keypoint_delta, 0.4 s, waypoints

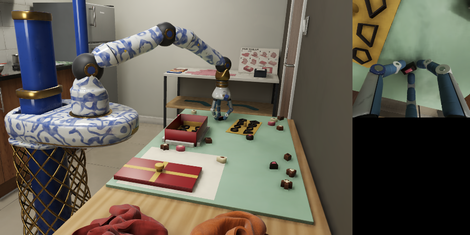R 224 394 1343, 1 100 0, -90 1 43, 28, tips 0 -22 147, 19 11 147, -19 11 147. Base. Camera 424, 1 29 96, 100 -2 0

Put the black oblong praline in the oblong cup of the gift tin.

R500500500477500511523500489t500508500i493496500m507496500 B500500500
